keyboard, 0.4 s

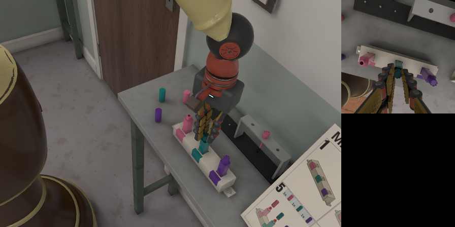R 128 619 477, 0 100 0, 78 -1 -63, 14. Base. Camera 729, 5 76 65, 100 -7 0

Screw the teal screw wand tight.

> a1 w1 e47 x4
